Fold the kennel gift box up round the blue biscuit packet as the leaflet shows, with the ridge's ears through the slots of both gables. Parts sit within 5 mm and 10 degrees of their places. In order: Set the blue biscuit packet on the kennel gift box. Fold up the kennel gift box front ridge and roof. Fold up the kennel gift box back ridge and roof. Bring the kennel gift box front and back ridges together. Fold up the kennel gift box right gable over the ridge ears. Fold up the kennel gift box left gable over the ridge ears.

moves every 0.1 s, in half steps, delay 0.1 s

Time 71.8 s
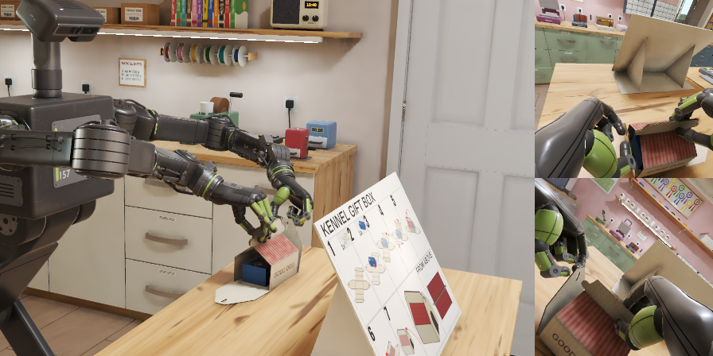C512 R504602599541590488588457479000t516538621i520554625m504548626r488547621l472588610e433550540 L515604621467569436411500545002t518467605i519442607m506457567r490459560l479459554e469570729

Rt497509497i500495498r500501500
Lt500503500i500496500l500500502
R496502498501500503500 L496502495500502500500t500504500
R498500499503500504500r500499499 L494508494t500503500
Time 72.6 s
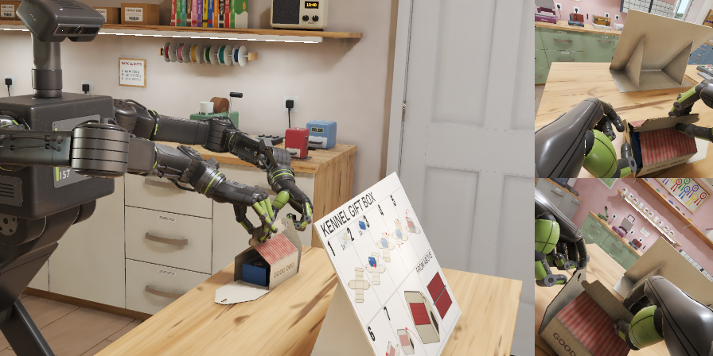C512 R504602599537592490590462478000t516538622i520554625m504548626r488547620l472588610e433549539 L515607620466570437412500547009t518470607i518436608m506456574r490460566l479461560e470571728

L495508493503504499500
L495508493
L494508494500502500500
L494508494500502500500t500500499
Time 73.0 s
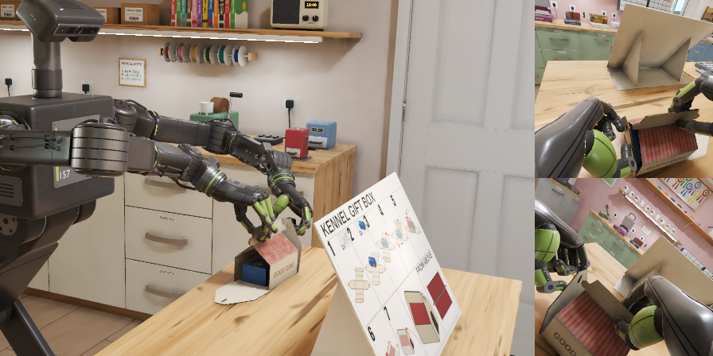C512 R504602599536593491590463478000t516538622i520554625m504548626r488547620l472588610e432549539 L514609619465570438413500549009t518470607i518436608m506456574r490460566l479461560e470572727

L493506492501502498500
L494504490501502498500
L492500489
L492496489
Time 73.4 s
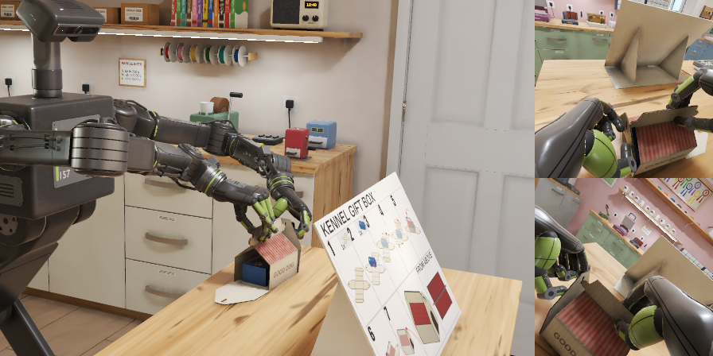C512 R504602599536593491590463478000t516538622i520554625m504548626r488547620l472588610e432549539 L513611618464571439414500551009t518470606i518436608m506456574r490460566l479461560e471573726

L492494489t500500501
L492496489i499500500
L491496491
L493496492
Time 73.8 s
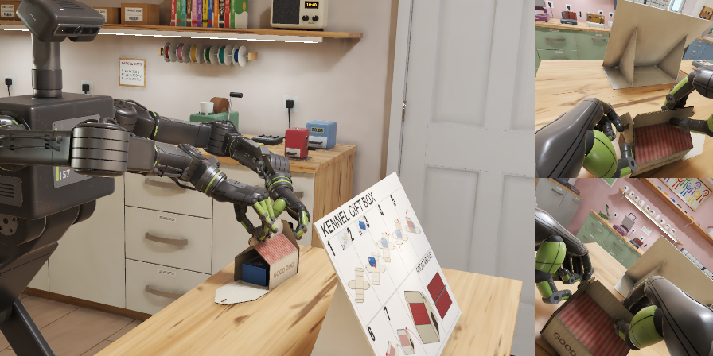C512 R504602599536593491590463478000t516538622i520554625m504548626r488547620l472588610e432549539 L512610616464571439414500551009t517470606i518436608m506456574r490460566l479461560e472573725

L495496493
hold
hold
Rt497506498i500497499m501490494 L496498498
Rt499502500i500499500m500497499l500501500 Lt501501500
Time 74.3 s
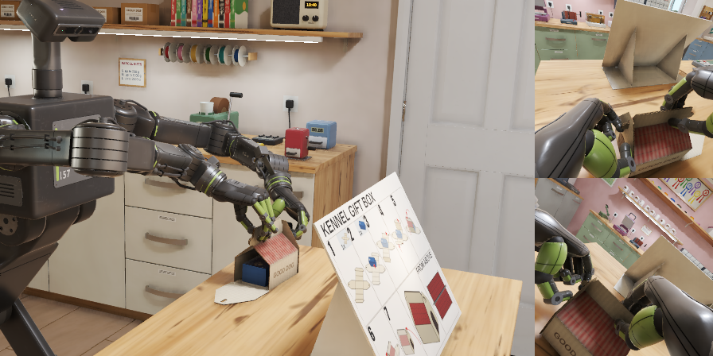C512 R504602599536593491590463478000t516538622i520554625m505548626r488547620l472588610e432549539 L512610615464571439414500550008t517470606i518436608m506456574r490460566l479461560e472573725

Rt500499500i500501500m500501500r500501500 L498498499
R497500501t499497500i500504500m498503500r500504500l500503499
R496494498t499494500i500507500m499506499r499507500l500505498 Lt501501501
R496484498t499481502i500517500m499525499r499519502l500510496
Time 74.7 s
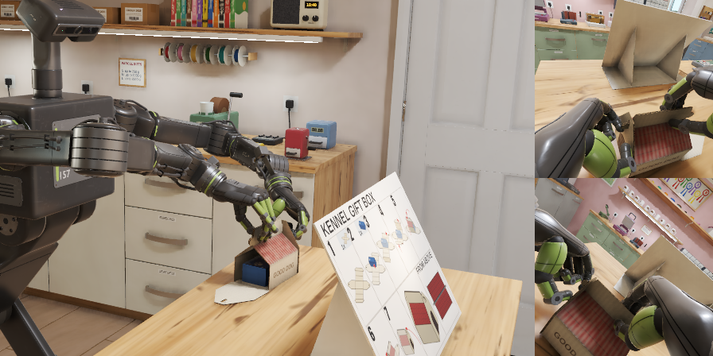C512 R504602599536593491590463478003t516536622i521556625m504550626r488549620l472590609e432549539 L512610615464571439414500551009t517470606i518436608m506456574r490460566l479461560e472573725

R496472495t499483502i500514500m500524500r498521502l501506497 Lt501500501
R493466492502502501500t500491502m500515500r500516501l501502499 L496496500
R489466483506508506500t500501501r500508500l501498501
R486470475512516511500t500503500r501503500l500496502
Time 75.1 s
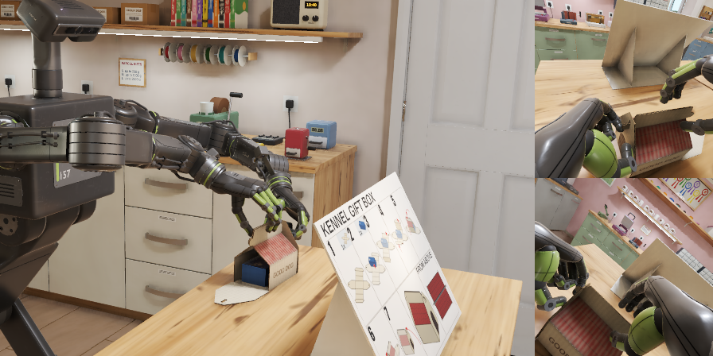C512 R503596597534594492590465475036t515521624i521571625m504572626r487570622l472596606e431545537 L512610616464571439414500551009t518470607i518436608m506456574r490460566l479461560e472573725

R483476468518526517500t500502500l500495502
R482482466520528518500l500493502
R487488477512518511500l501490501 Lt499500499
R493494492504508505500l501489501
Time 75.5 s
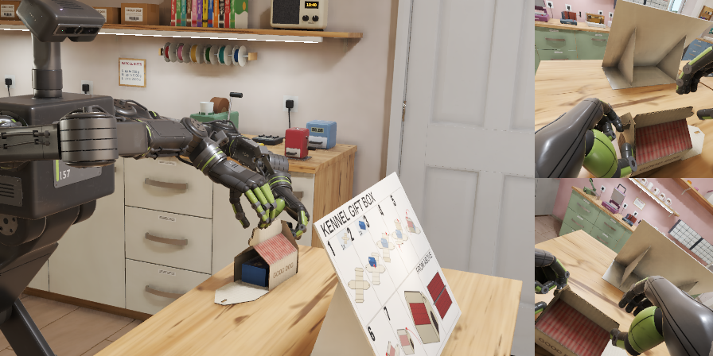C512 R500593591524597498587478457034t515523624i521571625m504572626r487571622l472590609e429544535 L512610615464571439414500551009t518470607i518436608m506456574r490460566l479461560e472572725

Rl500492501
Rl500490500
Rl500493500
hold
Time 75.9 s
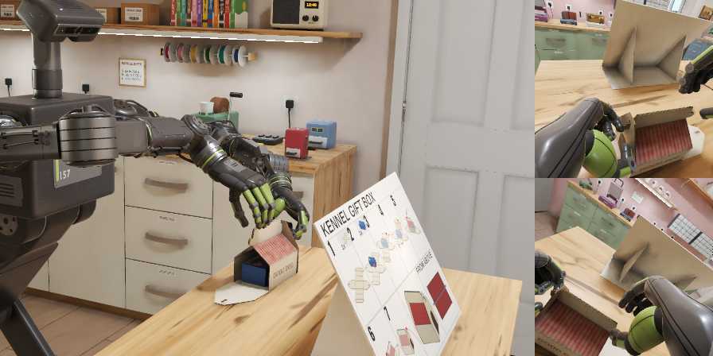C512 R500592591522597499587479455034t515522624i521571625m504572626r487571622l472575609e429544535 L512610616464571439414500551009t517470606i518436608m506456574r490460566l479461560e472573725

R498498499l500498500
R498500499
R498500499
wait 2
Rt499499500i500501501m500499499
Rt499492501i499510502m501490494r500495497l500499500
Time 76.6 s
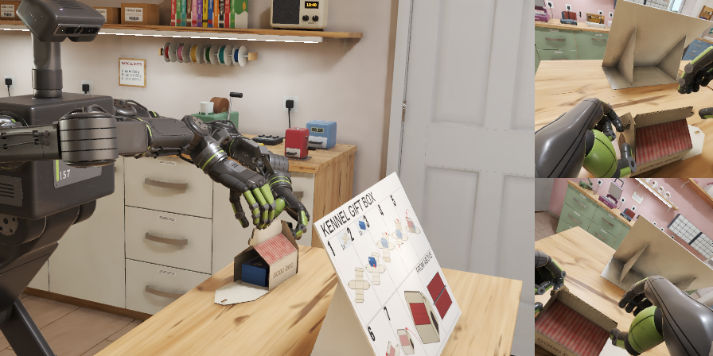C512 R500593591522597498587479455034t515523624i521571625m504572626r487571622l472573609e429544535 L512610616464571439414500551009t517470606i518436608m506456574r490460566l479461560e472573725

Rt499480502i497522502m501476477r501478485l503486495
Rt500471500i495529499m502475462r502471467l506469480
Rt501473497i496524496m502484461r503475453l506468462
Rt501483497m501494475r501491462l502480460
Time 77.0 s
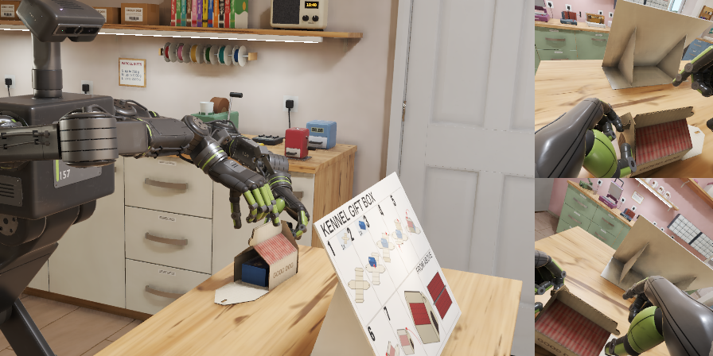C512 R500593591522597498587479455057t514500626i517597626m505546595r489545599l478550598e429544535 L512610616464571439414500551009t517470606i518436608m506456574r490460566l479461560e472573725

Rm500498489r501498478l502495473
Rm500499494l502501487
Rm500500495r500500498
Rr500500498l500501497
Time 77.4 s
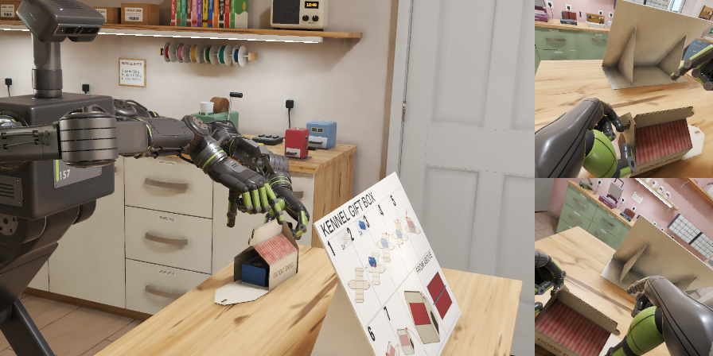C512 R500593591522597498587479455071t515488623i516605623m506543577r490540568l479539562e429544535 L512610616464571439414500551009t517470606i518436608m506456574r490460566l479461560e472573725

Rl500500498
hold
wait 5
R487504482499502506500t499514501i499485501
R479512464500504513500t500516500i499481496
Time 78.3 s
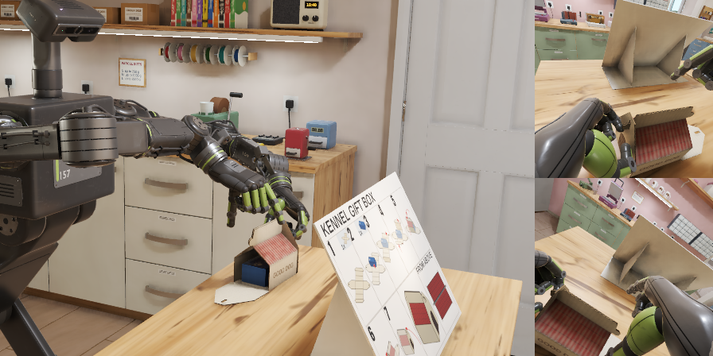C512 R500593591522598498587480455071t515488623i516605623m506543574r490540566l479539560e428544534 L512610616464571439414500551009t517470606i518436608m506456574r490460566l479461560e472573725

R473514456500504516500t500515499i500483494
R472516458500506516500t500510493i501485483
R474520459500506513500t501511486i501492488
R476526460501504512500t501510485i500496493
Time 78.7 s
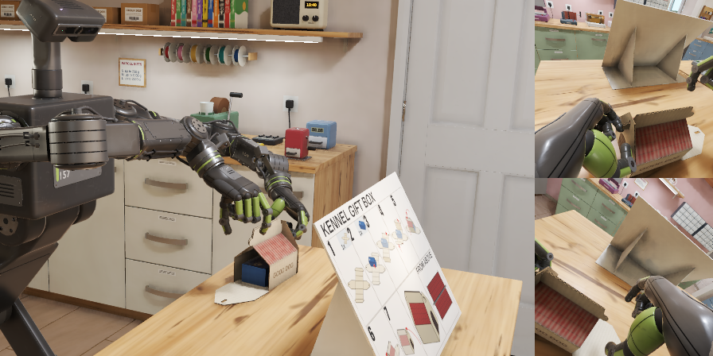C512 R494597582510599498587490452039t515507621i516580613m506543574r490540566l479539560e424545529 L512610615464571439414500551009t517470606i518436608m506456574r490460566l479461560e472573725

R477536463502502510500t500504491i500499497
R476544464501502507500t499501498i500500499
R478552465500502504500t499503501i501495498m500500499r500501498l500500499
R479556466501500503500t500503498i500498499m501500500r500501499
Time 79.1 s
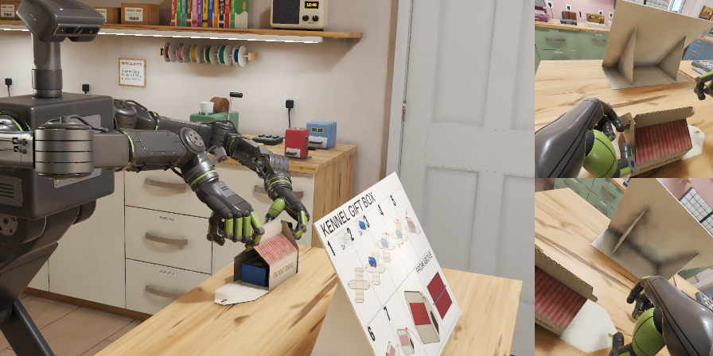C512 R489605574504600498586495450031t516514609i516578608m506543574r490540566l479539560e420549523 L512610615464571439414500551009t517470606i518436608m506456574r490460566l479461560e472573725

R482558470t501507497i501495498m500500498r500501498l500500498
R485554474t501500497i500502500m500500501r500500501l500500501
R487550482502500501500
R489546487t500497500
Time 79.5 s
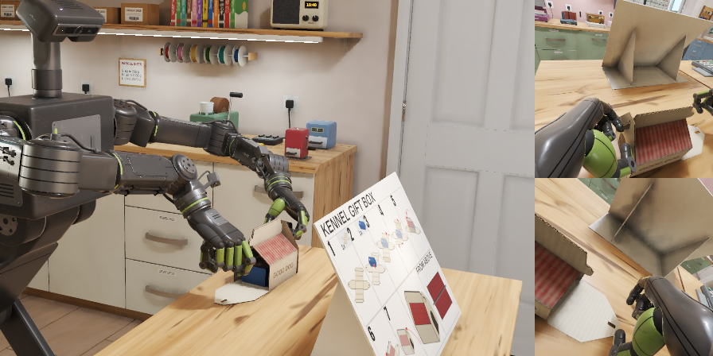C512 R486616568503600498587497450024t516519607i517574606m506543573r490541565l478539558e417554520 L512610615464571439414500551009t517470606i518436608m506456574r490460566l479461560e472573725

R493544492
R496538495
R496522498
R498506499
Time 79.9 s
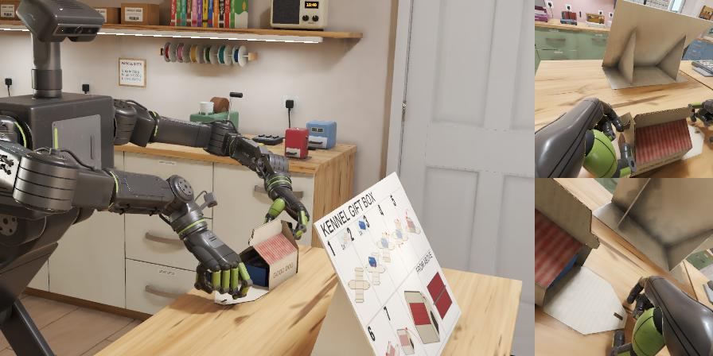C512 R485627566502600499587498450029t516516607i516577607m506543575r490540566l478539560e416560519 L512610615464571439414500551009t517470606i518436608m506456574r490460566l479461560e472573725

hold
hold
Rt500499500i500501500
R498504495
R498508490500498500500
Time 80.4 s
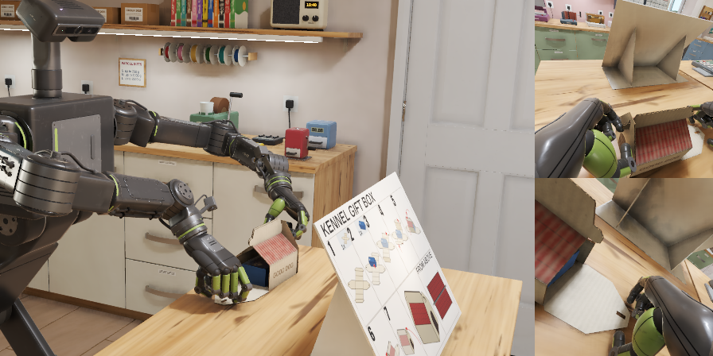C512 R485627566503600499587497450029t516516607i516577607m506543575r490540566l478539560e416560519 L512610616464571439414500551009t517470606i518436608m506456574r490460566l479461560e472573725

R498510492
R499508497500498500500t500505499i500495500
hold
R496504498
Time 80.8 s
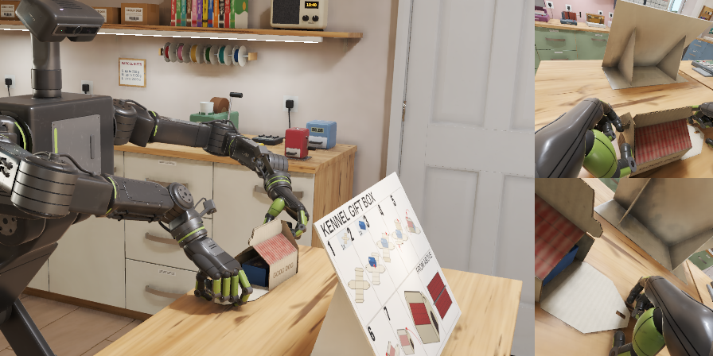C512 R485629565502600499587498451026t516518606i516574607m506543575r490540566l478539560e416561519 L512610616464571439414500551009t517470606i518436608m506456574r490460566l479461560e472573725

R496500498t501504500i501495500
hold
Rt501503500i501495500
R498500499t500500501i500498501
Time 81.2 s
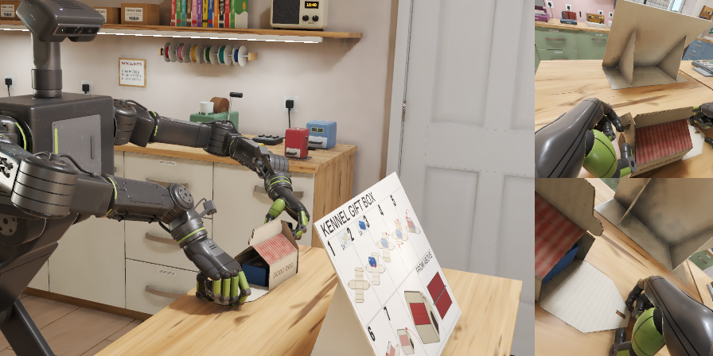C512 R485629565502600499587498451021t516521606i517570607m506543575r490540566l478539560e415561519 L512610615464571439414500551009t517470606i518436608m506456574r490460566l479461560e472573725

Ri500499500m500500499r500500499l501500499
R498500499t500503499i500497498m500500497r500500497l501500497
hold
Rt500504499i500495499m500500497r500500497
Rm500500497r500500497l501500497
